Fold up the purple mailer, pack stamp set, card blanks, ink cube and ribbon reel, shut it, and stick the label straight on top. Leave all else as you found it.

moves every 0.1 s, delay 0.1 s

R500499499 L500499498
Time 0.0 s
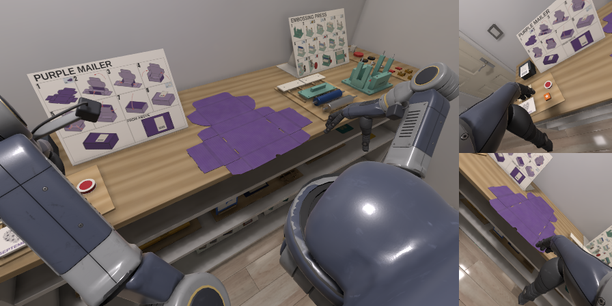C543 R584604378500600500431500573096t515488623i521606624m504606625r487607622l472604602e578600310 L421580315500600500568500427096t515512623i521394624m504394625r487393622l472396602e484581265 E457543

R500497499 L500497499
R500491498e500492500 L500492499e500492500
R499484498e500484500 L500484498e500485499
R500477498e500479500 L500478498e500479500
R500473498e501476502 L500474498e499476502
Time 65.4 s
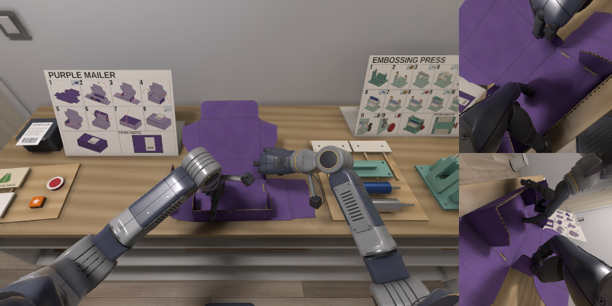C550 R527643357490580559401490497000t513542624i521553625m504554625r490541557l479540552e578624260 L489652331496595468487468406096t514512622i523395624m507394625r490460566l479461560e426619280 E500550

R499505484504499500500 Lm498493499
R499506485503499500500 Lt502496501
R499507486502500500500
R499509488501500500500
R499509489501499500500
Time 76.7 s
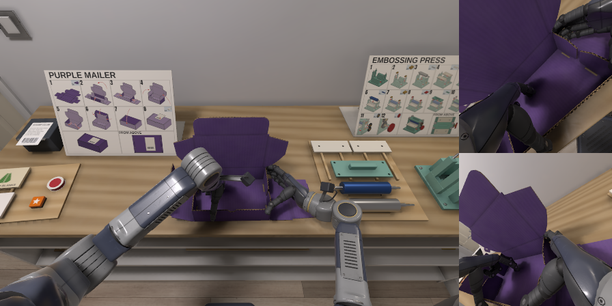C550 R523646340404528502504509600096t519463606i522630607m504630608r487631604l470624584e550631239 L489652332496595469487469406096t515511622i523395624m507394626r490460566l479461560e426619280 E500550

Rt491501500m500498500
Rt490501500i497496503
Rt490501500m500499500
Rt489501500
hold
Rt489501499
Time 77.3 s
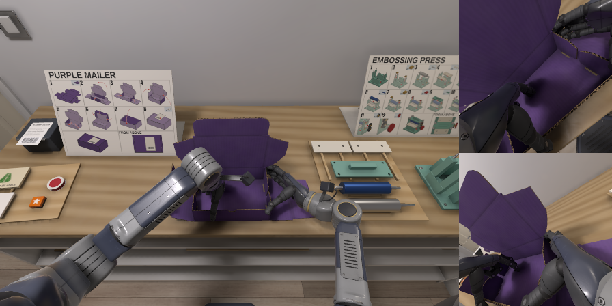C550 R523646340404528501504510599096t517464606i521630607m504630608r487631604l470624584e551631239 L489652332496595469487468406096t515511622i523395624m507393625r490460566l479461560e426619280 E500550

Rt488501499
hold
Rm501500500 Lm498503502
Ri499496502
Rt488501499
hold
Ri500497502
hold
Rt488500500
Rm500500501
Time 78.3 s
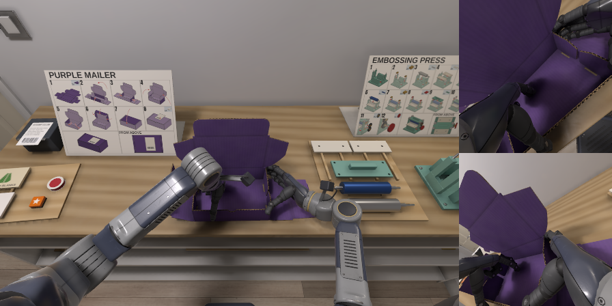C550 R523646340404529501504511599096t516464606i521629607m504630608r487631604l470624584e551631239 L489652332496595469487469406096t515511622i523395624m506394626r490460566l479461560e426619280 E500550

Rm499500501
Ri499498502m499500500 Lt500496501
Rt490501500 L498506498t500490504i500509501m500506500
Rt492501500 L498500497t500491503i500517501m500512500
Rt491502499 L499492495t500491503
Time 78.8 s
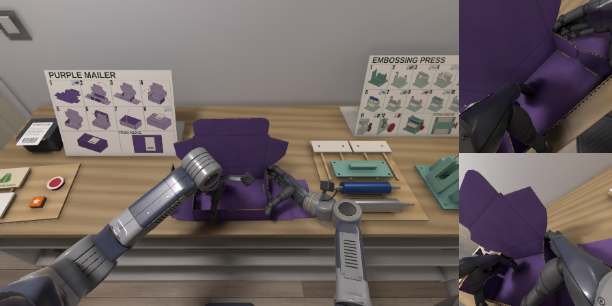C550 R523646340404528501504510599096t515462607i521630607m504631608r487631604l470624584e551631239 L489652331496595468487468406096t515513622i523400625m506396626r490460566l479461560e426619280 E500550

Rt495502499 L499482493t500494502i500513501m500511500
Rt493502499 L496472490i500511500m500511499
Rt493502500 L489464488i500506500m500511500e493492510
Rt493502500i499496502 L480461487t500501500i500504500m500511500
L470466488500501500500t500493501i500502500m500502500
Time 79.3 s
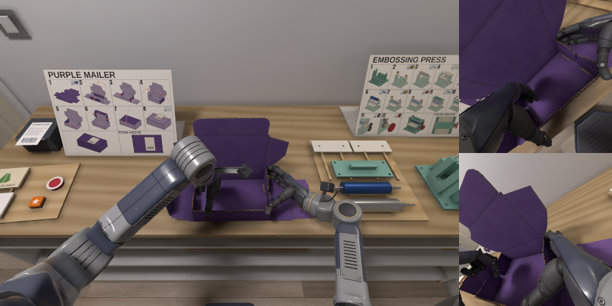C550 R523646340404528501504510599096t518463605i521630607m504631608r487631604l470624584e550631238 L485637327496595468488467406074t515506625i523419625m506415625r490460566l479461560e425616282 E500550

L461475490502504499500t500479502i500509500m500506499r500500498l500500498
L457486495507513497500t500494500i500501500m500502500r500499500l501500500
L458494500512522495500t500495498r500500501
L463497503514525493500t500500498r500500501l500500501e483511449
L468498506515526493500t500494499i500499500
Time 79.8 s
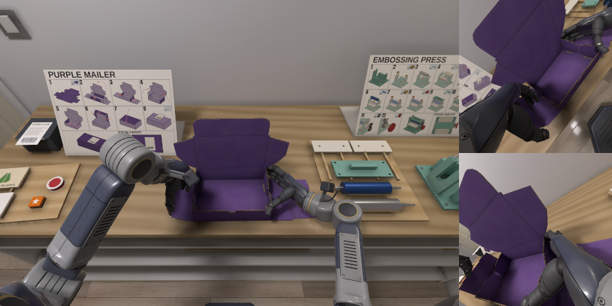C550 R523646340404528501504510599096t518462605i521630607m504631608r487631604l470624584e550631238 L464627325496598482464482409059t515495625i523421625m506420625r490460566l479461559e414619269 E500550

Ri499497503 L472499508517526493500t500497500i500502500m500503500
L475499508517526493500t501485499i500508499m500508498r500500498l500500498
L477500509518525494500t500496500i500499500m501500500r499500500l501500500
L479501510519525494500t500492500i500502500m500501500r500500499
Ri500496502 L483502510519525494500t499502500i500495500m500495501r500500501l500500501
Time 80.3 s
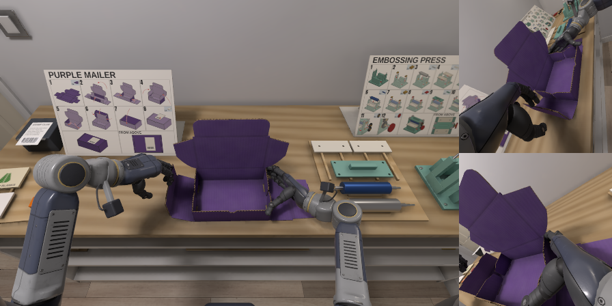C550 R523646340404528501504510599096t518462605i521630607m504631608r487631604l470624584e550631239 L450627331509599515424516437045t516484624i523424625m506424625r490460565l479461559e414624248 E500550

L485504510520524494500
L487507510521522494500
L489511510520521494500
L492521508517518495500t500501500
L496531506514514496500
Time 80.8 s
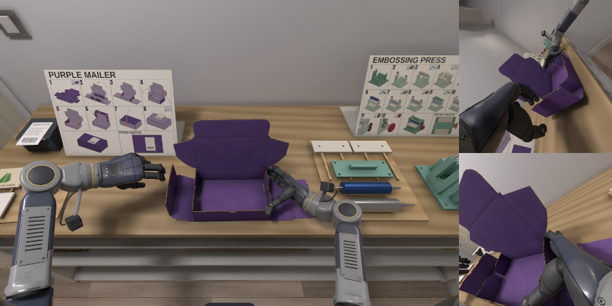C550 R523646340404528501504510599096t518462605i521629607m504631608r487631604l470624584e550631239 L443631338532585541410541484049t515485624i523421625m506421625r490460566l478461560e413623246 E500550

L500535503508508498500
L503532501e506503498
Rt493502501 L504518499
hold
Ri499498502
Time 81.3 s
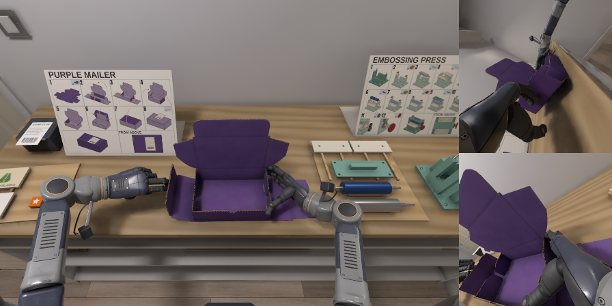C550 R523646340404529501504510599096t518462605i521629607m504631608r487631604l470624584e550631238 L444645339539580546411545497050t515486624i523421625m506421625r490460566l478461560e416625246 E500550

L500500499
L502500500500500499500
L511501501500500496500
L521503501500500492500
L525503500500500490500
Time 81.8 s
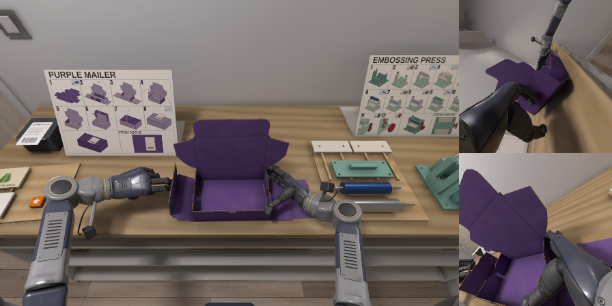C550 R523646340404529501504510599096t518462605i521630607m504631608r487631604l470624584e551631239 L447645340542578546413549497050t515486624i523421625m506421625r490460566l478461560e417625246 E500550

L525502500500500490500
L525502500499501491500
L525503500498501494500i501497501
Ri500496502m501500500 L523501501497502496500
L520499501496504498500i502500501e493497507
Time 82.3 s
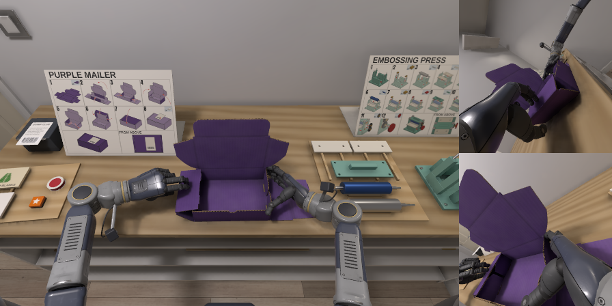C550 R523646340404529501504510599096t518463605i521630607m504631608r487631604l470624584e551631239 L460645340555571544422563497051t515486624i523419625m506421625r490460566l478461560e424628246 E500550

L517498501495505501500
L516496501494504503500
L516495501494505504500i501502500
L516494501493505505500i500502500
Rt493503501m499500500 L516494501492505508500i500502500
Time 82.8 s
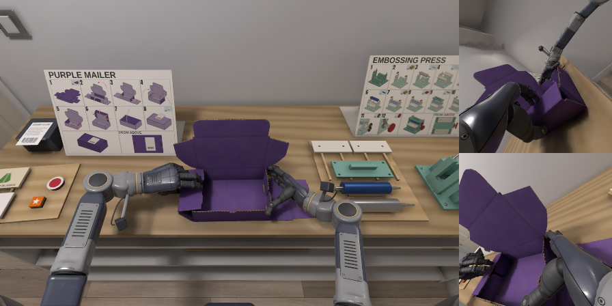C550 R523646340404528501504510599096t518462605i521629607m505631608r487631604l470624584e551631239 L469644341557577531420560497052t515487624i524419626m506421625r490460566l478461560e419626251 E500550

Ri499498502 L516496501491506511500
L514499501490506515500t501496500i500503500
L510501501491505516500t501494500
L505501501495502510500e489488518
Lt501494500
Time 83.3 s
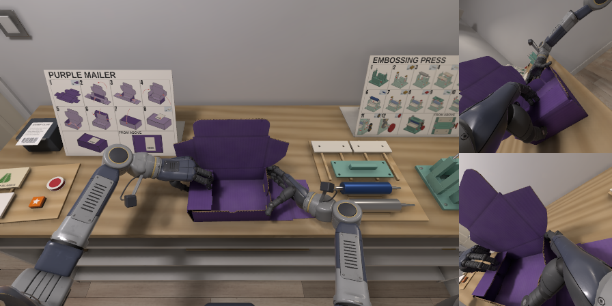C550 R523646340404528501504510599096t518462605i521630607m504631608r487631604l470624584e550631238 L475643341538592511408539497053t514488624i524420626m506421625r490460566l478461560e410618265 E500550

Rt492503501 L500500499i499503499
Lt501495500
L501501499500501501500t501498500i499502499m500505500
L502502499498501504500t501492499i500504499m500504499
L503504498497501507500i500504500r500500498l501500498
